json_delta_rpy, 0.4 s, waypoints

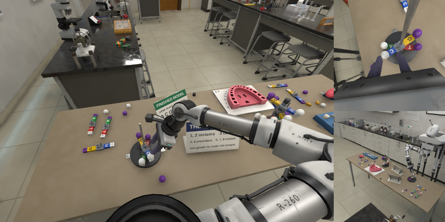R 567 -32 120, 3 51 -86, 100 -7 -1, 40. Base. Head -13 46. Camera 249 -17 655, 68 -15 -72, -22 -98 0

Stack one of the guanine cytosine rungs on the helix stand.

{"arm": {"position": {"x": 57.6, "y": -13.2, "z": 11.3}, "rotation": {"roll": -0.1, "pitch": 0.2, "yaw": -26.9}}, "base": {"forward": 0.1, "left": 0.1, "turn_left": 0.0}, "head": {"pan": 0.1, "tilt": 0.0}}
